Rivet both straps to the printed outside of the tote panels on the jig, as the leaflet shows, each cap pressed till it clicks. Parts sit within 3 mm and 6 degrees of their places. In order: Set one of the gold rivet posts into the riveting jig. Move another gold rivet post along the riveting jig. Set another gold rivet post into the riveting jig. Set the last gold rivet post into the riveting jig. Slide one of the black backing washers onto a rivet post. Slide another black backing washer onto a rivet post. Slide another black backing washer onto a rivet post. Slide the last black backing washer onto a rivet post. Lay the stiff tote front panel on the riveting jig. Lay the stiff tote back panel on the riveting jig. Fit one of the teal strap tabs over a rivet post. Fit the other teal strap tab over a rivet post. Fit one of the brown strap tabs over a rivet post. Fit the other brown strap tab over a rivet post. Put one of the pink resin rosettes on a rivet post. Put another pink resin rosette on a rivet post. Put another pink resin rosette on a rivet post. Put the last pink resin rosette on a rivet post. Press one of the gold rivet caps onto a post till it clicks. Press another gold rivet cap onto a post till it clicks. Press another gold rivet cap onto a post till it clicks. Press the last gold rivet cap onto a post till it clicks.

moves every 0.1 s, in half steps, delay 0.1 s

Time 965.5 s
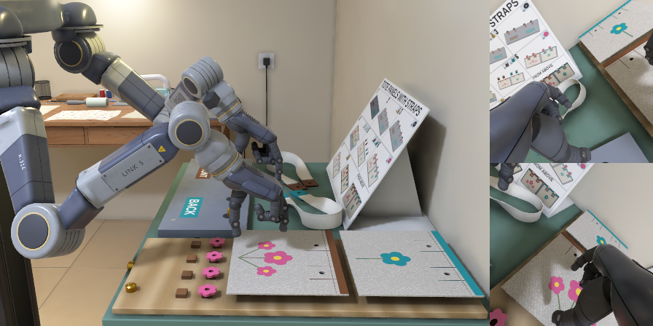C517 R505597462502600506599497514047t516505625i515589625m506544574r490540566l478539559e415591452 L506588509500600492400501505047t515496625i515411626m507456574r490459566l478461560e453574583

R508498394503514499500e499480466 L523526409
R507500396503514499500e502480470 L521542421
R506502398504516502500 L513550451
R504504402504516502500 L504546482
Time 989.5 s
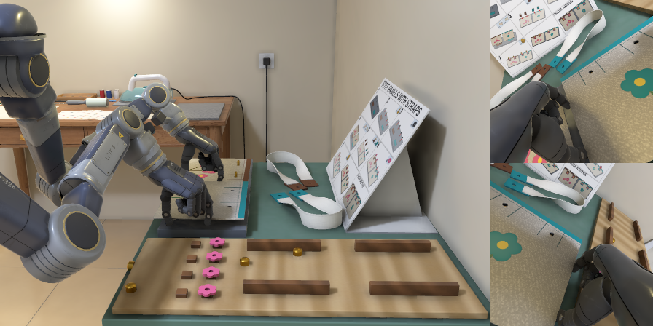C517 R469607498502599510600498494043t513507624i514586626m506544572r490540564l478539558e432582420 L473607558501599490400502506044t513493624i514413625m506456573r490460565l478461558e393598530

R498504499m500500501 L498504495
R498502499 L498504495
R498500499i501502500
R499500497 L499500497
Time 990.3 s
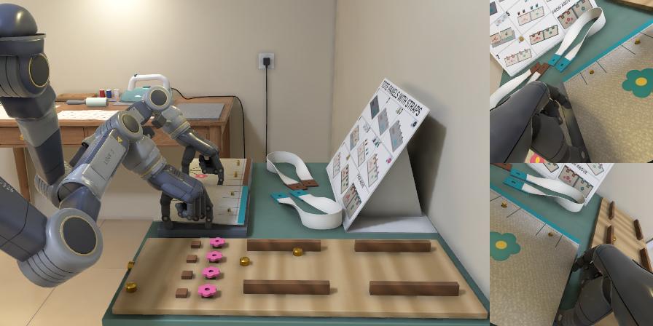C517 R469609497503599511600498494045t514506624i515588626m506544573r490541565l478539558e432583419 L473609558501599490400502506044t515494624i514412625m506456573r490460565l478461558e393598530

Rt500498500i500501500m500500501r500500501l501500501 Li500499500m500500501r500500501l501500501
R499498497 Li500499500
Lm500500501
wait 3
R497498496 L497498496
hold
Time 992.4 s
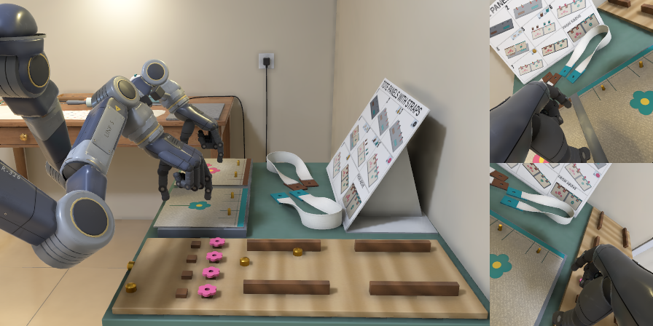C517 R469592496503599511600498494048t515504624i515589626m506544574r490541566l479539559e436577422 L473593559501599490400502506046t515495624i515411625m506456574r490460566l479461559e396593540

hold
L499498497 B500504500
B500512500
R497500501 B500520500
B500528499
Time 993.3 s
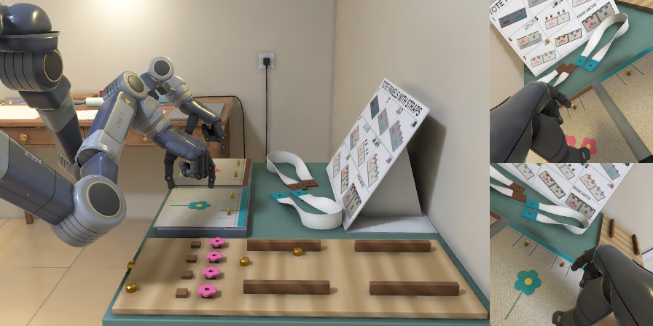C517 R470592516503599511600498493048t515504624i515589626m506544574r490541566l479539559e436577439 L474593579501599490400502507046t515495624i515411625m506456574r490460566l479461559e397593557

B500555499
B500558499
B500560499
B500561499
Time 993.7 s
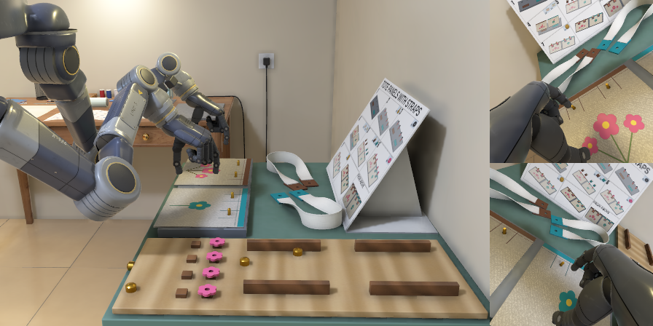C517 R471592541503599511600498493048t515504624i515589626m506544574r490541566l479539559e437577464 L475593604501599490400502507046t515495624i515411625m506456574r490460566l479461559e399593582

B500560499
B500558499
B500556499
B500552500
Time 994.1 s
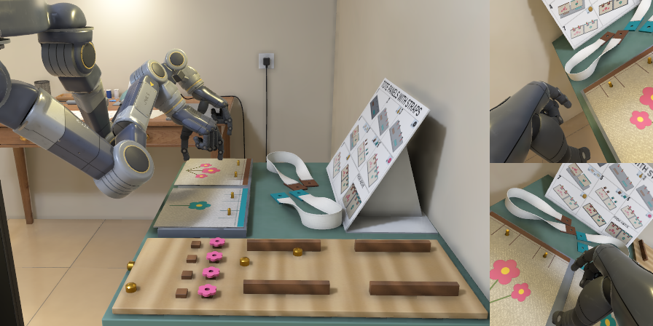C517 R473592567503599510600498493048t515504624i515589626m506544574r490541566l479539559e439577490 L477593630501599490400502507046t515495624i515411625m506456574r490460566l479461559e401593609

B500547500
B500541499
B500535499
B500528500
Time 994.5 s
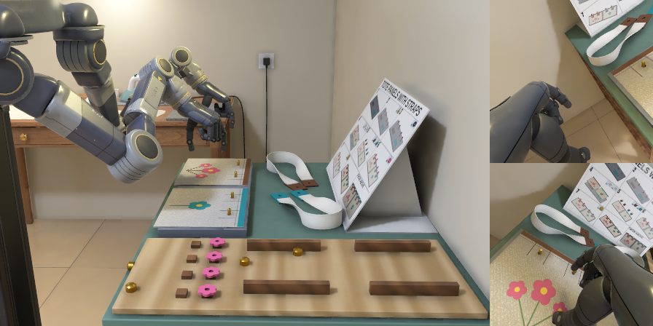C517 R474593588503599510600498493048t515504624i515589626m506544574r490541566l479539559e440577511 L479593650501599489400502507046t515495624i515411625m506456574r490460566l479461559e402593630

B500520500
B500512500
hold
hold
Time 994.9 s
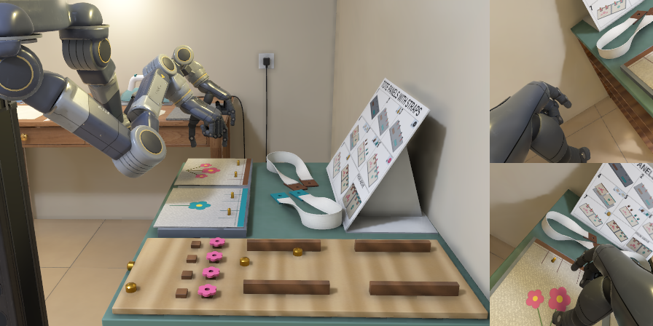C517 R474593595503599510600498493048t515504624i515589626m506544574r490541566l479539559e440577521 L479593658501599489400502507046t515495624i515411625m506456574r490460566l479461559e403593640

hold
hold
hold
hold
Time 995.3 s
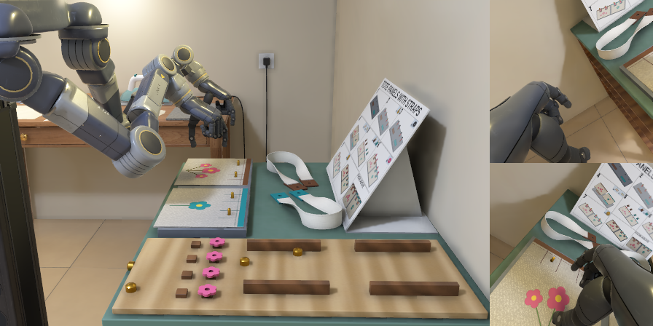C517 R474592595503599511600498493048t515504624i515589626m506544574r490541566l479539559e440577521 L479593657501599490400502507046t515495624i515411625m506456574r490460566l479461559e403593639

Rt500498500i500503500
Rt500493500i500507500
Rt501491500i500513499
Rt500489499i500513498
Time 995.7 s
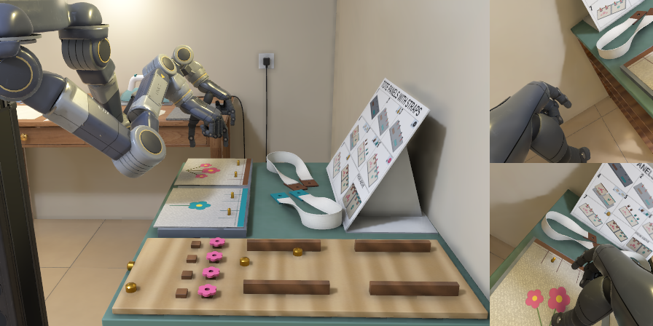C517 R474592595503599511600498493055t515499624i515595626m506544574r490541566l479539559e440577521 L479593658501599490400502507046t515495624i515411625m506456574r490460566l479461559e402593640

Rt500493499
Rt500494499
Rt500496499
L497498496
R501500494t500509501i500495501 L497494496
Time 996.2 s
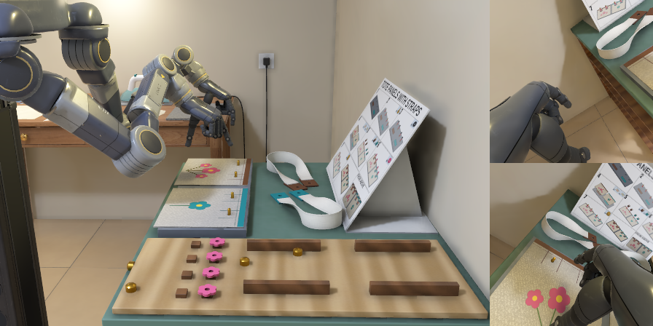C517 R474592595503599511600498493071t515488623i515605624m506544574r490541566l479539559e440577521 L479593658501599490400502507046t515495624i515411625m506456574r490460566l479461559e402593640

R515500479500496500500t500516501i500489502 L498482499
R532502462497492501500t500516497i500487501 L494468499502500501500
R549506446496490500500t500512491i500487494 L479464489508498502500
R562506435496486500500t501512483i500489489 L463470479513498500500
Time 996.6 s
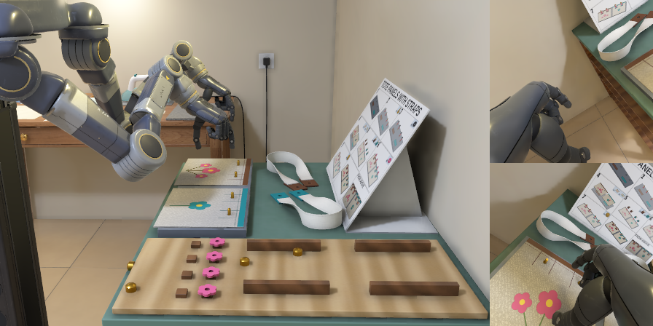C517 R480593589502600509600498497048t515505622i515592625m506544574r490541566l479539559e441578517 L478588658501600491400501507046t515495624i515411625m506456574r490460566l479461559e403591641

R566506430496486500500t501510486i501488483 L462484477513498500500
R564506429496486500500t500505492i501492488 L471494481511498501500
R564506429496486500500t499503497i500497493 L485498490
R566506430496486498500t500502499i500500499e507498445
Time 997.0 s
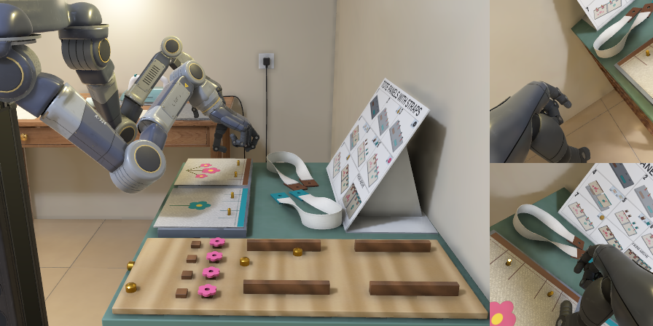C517 R493595576501600506600499506030t516516607i516577609m506544574r490541566l479539559e443580505 L472585654501600500400501506046t515495624i515411625m506456574r490460566l479461559e401593639

R566508430496486498500t500501500i500499500
R566510430496484500500i500499500
R564516429497486501500
R561524432497488501500
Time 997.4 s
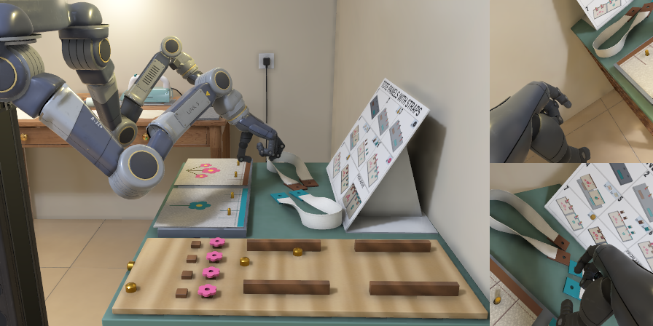C517 R510597559500600502598499519028t516517607i516576607m506544574r490541566l479539559e444580494 L471585654500600500400500506046t515495624i515411625m506456574r490460566l479461559e401593639

R554540442496488498500
R540554455496490498500
R519554476
R504542493
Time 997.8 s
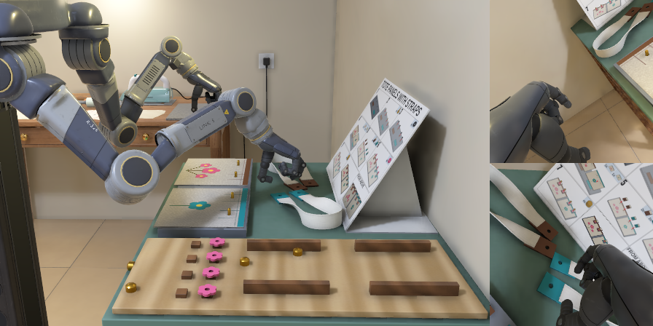C517 R521607547500600500596500527028t516517607i516576607m506544574r490541566l479539559e443581488 L471585654500600500400500506046t515495624i515411625m506456574r490460566l479461559e401593639

R498522499
hold
hold
R496500498
R497512496
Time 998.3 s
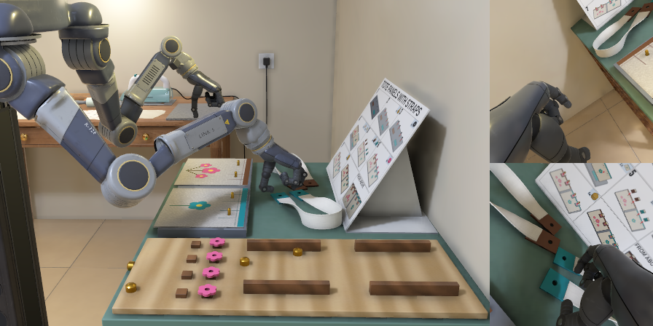C517 R522612547500600500596500527028t516517607i516576607m506544574r490541566l479539559e441582488 L471585654500600500400500506046t515495624i515411625m506456574r490460566l479461559e401593639

R497522496
R497526496
R498524499
R498514499
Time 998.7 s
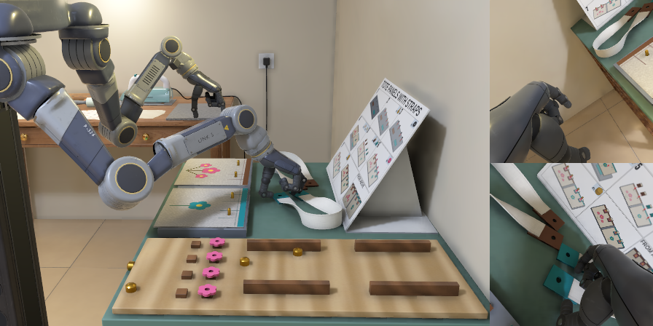C517 R521616547500600500596500527028t516517607i516576607m506544574r490541566l479539559e440584488 L471585654500600500400500506046t515495624i515411625m506456574r490460566l479461559e401593639

hold
hold
Rt501505500i501496501
hold
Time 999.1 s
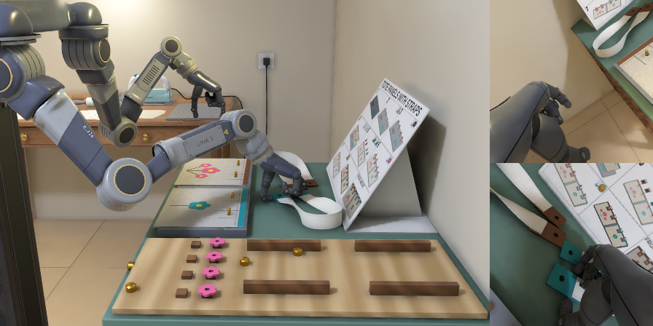C517 R521618547500600500596500527027t516518607i516576607m506544574r490541566l479539559e439584488 L471585654500600500400500506046t515495624i515411625m506456574r490460566l479461559e401593639

Ri501495500
Ri500495500
Rt500501500i500498500
Rt500499499
